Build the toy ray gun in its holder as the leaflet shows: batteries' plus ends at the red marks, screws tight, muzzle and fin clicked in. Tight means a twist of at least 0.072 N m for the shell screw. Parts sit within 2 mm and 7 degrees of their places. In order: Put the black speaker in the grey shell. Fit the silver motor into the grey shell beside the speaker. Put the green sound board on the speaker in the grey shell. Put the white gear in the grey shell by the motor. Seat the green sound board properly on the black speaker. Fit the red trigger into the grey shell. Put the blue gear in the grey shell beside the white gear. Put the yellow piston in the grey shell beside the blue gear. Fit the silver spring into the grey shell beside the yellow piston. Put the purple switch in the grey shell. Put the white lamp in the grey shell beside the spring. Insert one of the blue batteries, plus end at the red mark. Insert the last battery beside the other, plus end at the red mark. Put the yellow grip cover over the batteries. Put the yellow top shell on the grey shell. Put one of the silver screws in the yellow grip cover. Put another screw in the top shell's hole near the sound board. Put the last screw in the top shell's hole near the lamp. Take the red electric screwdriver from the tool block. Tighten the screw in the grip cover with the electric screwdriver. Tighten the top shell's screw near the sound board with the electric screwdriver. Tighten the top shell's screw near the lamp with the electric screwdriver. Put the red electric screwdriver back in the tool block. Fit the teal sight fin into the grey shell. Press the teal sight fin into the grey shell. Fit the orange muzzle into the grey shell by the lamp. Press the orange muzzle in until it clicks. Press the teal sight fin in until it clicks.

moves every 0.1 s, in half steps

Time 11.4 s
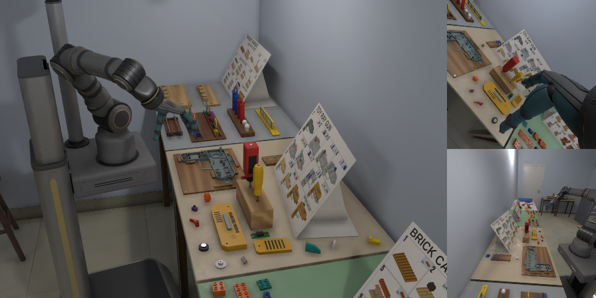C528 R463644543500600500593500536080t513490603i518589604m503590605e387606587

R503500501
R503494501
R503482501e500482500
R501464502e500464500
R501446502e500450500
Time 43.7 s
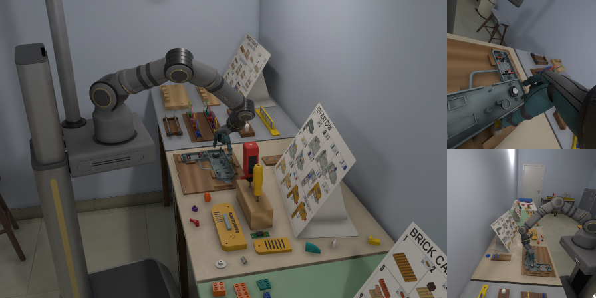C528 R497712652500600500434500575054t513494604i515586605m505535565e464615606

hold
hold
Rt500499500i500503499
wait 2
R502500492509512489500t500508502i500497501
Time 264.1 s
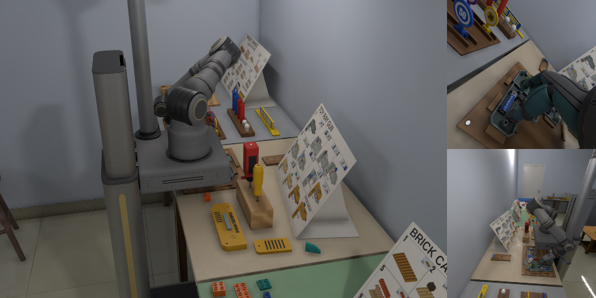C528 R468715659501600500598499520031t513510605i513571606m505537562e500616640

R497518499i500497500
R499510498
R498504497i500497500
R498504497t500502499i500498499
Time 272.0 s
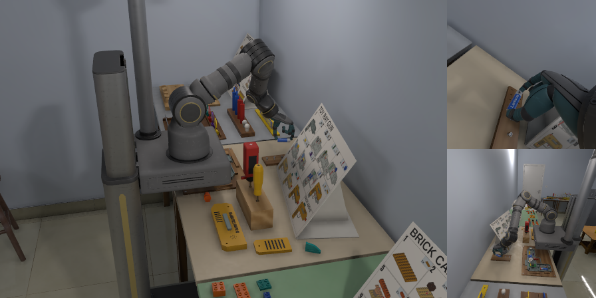C528 R556707666503600500600497496029t513511604i513567605m505538553e524609606

R472490509502432499500e493470464
R472490509502430499500e494472463
R472488509500430500500e494476463
R471488510500430500500
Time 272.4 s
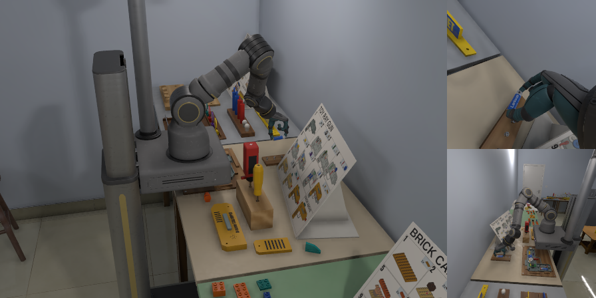C528 R552706667503600501593497536029t513511604i513567605m505538553e523604601

R471488510502430499500
R471490510502432499500
R472490509502432499500
R472490509500434500500
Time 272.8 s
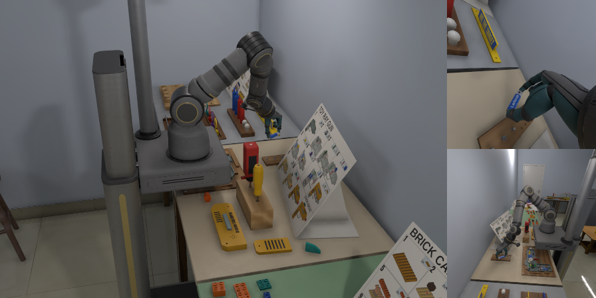C528 R547704670503600503572496569029t513511604i513567605m505538553e521601596

R476490507500438500500
R483492504500456500500
hold
R497498499
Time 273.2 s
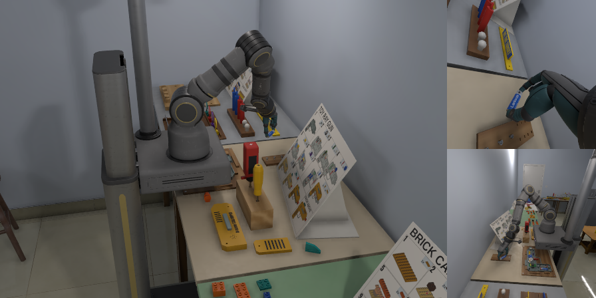C528 R544703670503600503554496584029t513511604i513567605m505538553e520600593

hold
hold
hold
B493498500
B481493500
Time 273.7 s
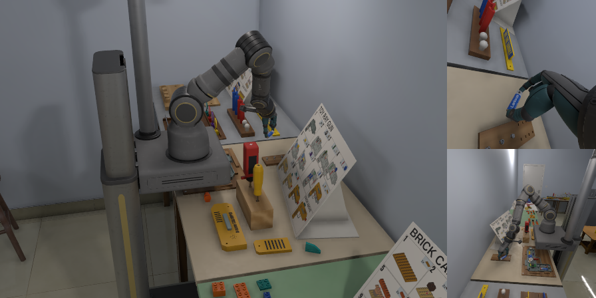C528 R543704670502600503553496584029t513511604i513567605m505538553e520600593

B469488500
R497494495502500499500 B458484500
B450482500
R499498498 B445480500
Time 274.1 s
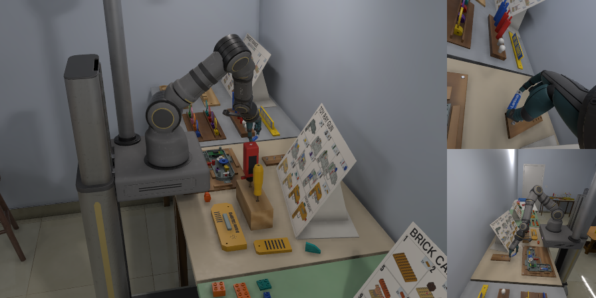C528 R525703659503600504553495584029t513511604i513567605m505538553e504600583

B443479500
B445480500
B450482500
B457484500
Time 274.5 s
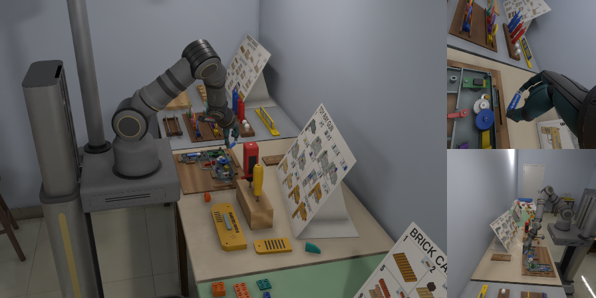C528 R504703646503600504553495584029t513511604i513567605m505538553e483600570

B468488500
B481493501
hold
hold
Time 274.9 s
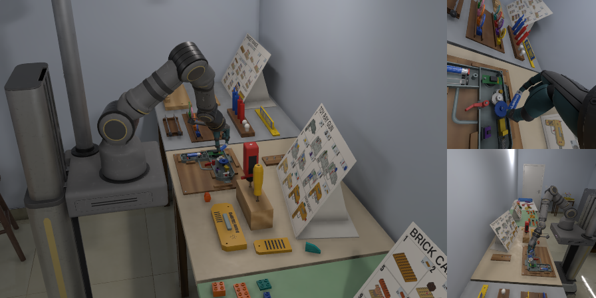C528 R497703642503600504553495584029t513511604i513567605m505538553e474600564

hold
hold
R491500501500480500500
R482504505500458500500
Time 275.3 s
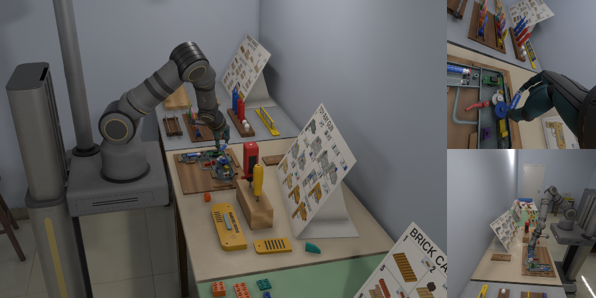C528 R497703643503600504549495587029t513511604i513567605m505538553e475600564

R476506507500442500500
R471508507503434501500
R471508507503432501500
R471508507503432501500
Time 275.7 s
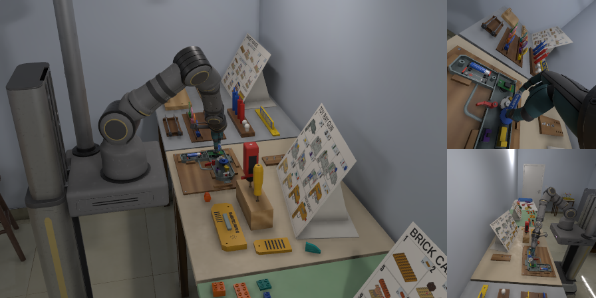C528 R492705644501600505513494599029t513511604i513567605m505538553e477603563

R473506506500432500500
R471506507501432502500
R472506509501432502500
R471508510501432502500
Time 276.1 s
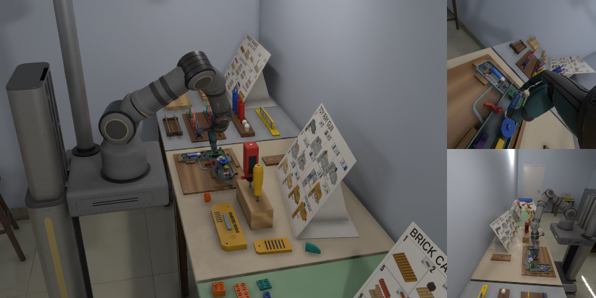C528 R487706646498600506474494596029t513511604i513567605m505538553e479606564

R472508509500434500500e511524534
R471508510500434500500e509526538
R472506509501432502500e508528540
R472508509501432502500
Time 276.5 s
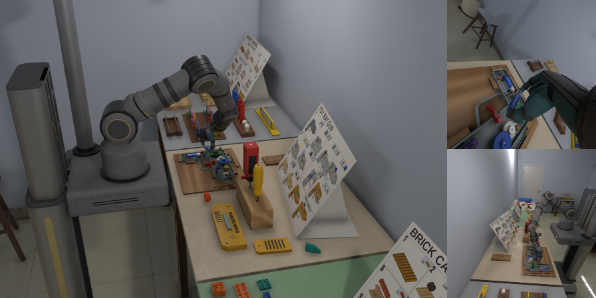C528 R482707648496600505439493579029t513511604i513567605m505538553e481611570

R472508509501432502500
R472508512501432502500
R472506512500432500500
R473506511498434501500
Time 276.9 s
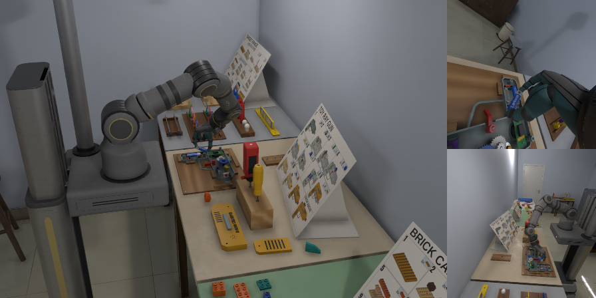C528 R477709650494600504413493549029t513511604i513567605m505538553e482617578

R472508509498434501500
R472508509499434503500
R472508512501432502500
R472506512501432502500
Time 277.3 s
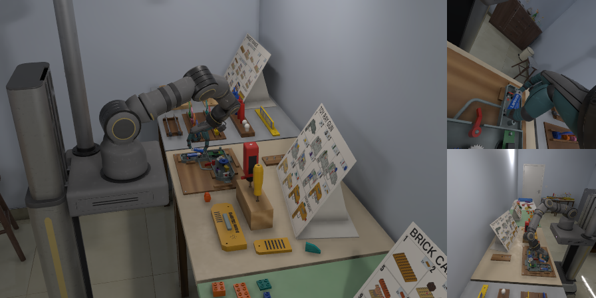C528 R473710652492600501401492513029t513511604i513567605m505538553e480624587

R473506511501434502500
R475506510500442500500
R483504507500460500500
R489502502500478500500
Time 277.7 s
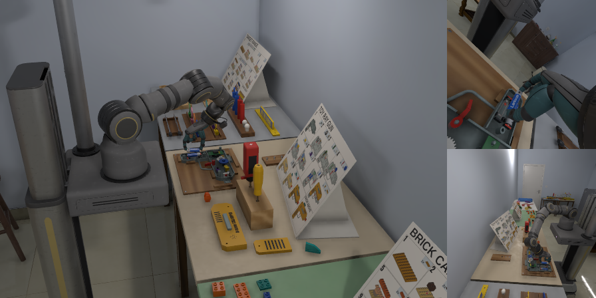C528 R469712653491600498402491482029t513511604i513567605m505538553e477629596

hold
hold
hold
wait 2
R506510498498500501500
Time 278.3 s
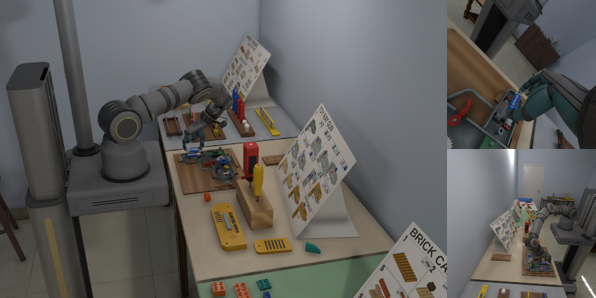C528 R469712653491600498402491480029t513511604i513567605m505538553e476630597

R510522500
R510528500497500502500
R507526500
R504522499
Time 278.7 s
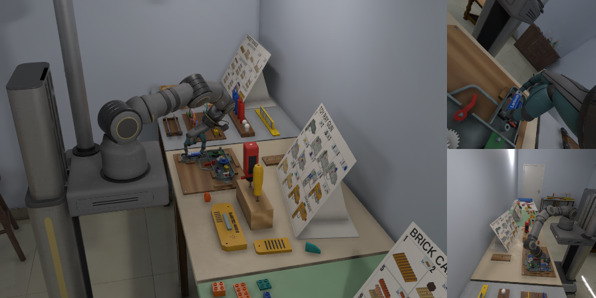C528 R470715654490599497403490480029t513511604i513567605m505538553e476634599

R502518499
hold
R503504498
R504500499
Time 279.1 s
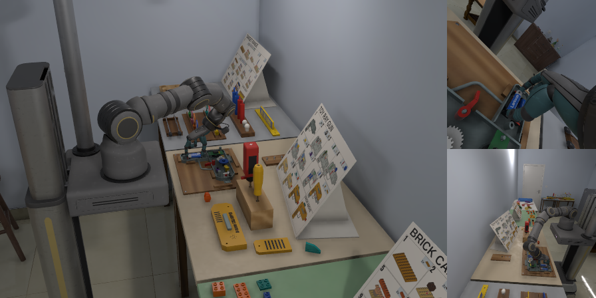C528 R470718654490599496403490480029t513511604i513567605m505538553e475636600

R504500499502500499500
R502502499503500491500
R498504497505500482500
R495504496503500483500
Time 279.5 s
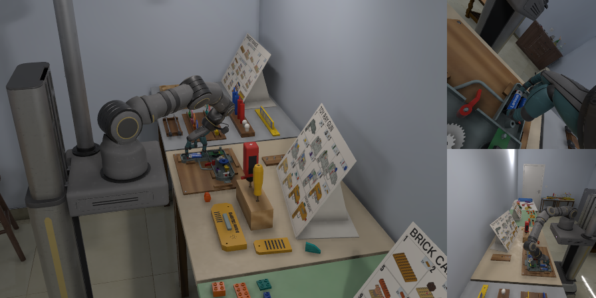C528 R471719654495600498402494480029t513511604i513568605m505538553e475635599

R496504498
hold
R499502498
hold
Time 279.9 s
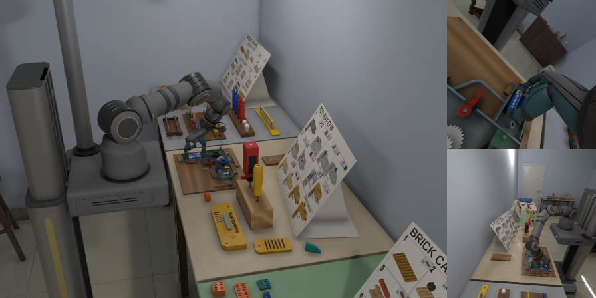C528 R470719654499600498402499480029t513511604i513567605m505538553e475633599

hold
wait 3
Rt500506500i501494500
Rt500501500i500499500
Rt500499500i500501500
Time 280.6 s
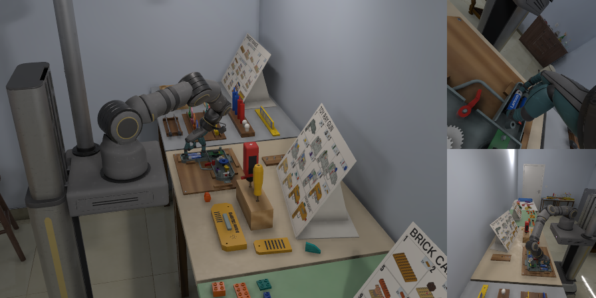C528 R470719654499600498402499480031t513510605i513568606m505538553e475633599

Rt500499500i500502500
Rt500498500i500502500
Rt500497500i500503500
hold
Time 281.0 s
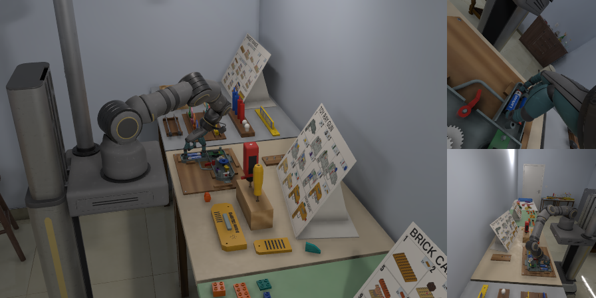C528 R470719654499600498402499480035t512507605i513571606m505538553e475633599

Rt500499500m500499504
Rm500499506
Rm500499506
R501490497m500500505
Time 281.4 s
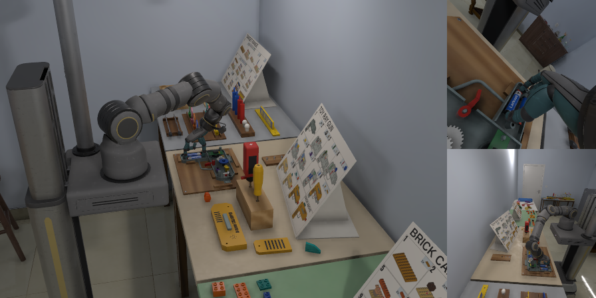C528 R470719654499600498402499480035t512507605i513572606m505537559e475633599

R501474497m500500504
R499460503
R498454508
R497462509
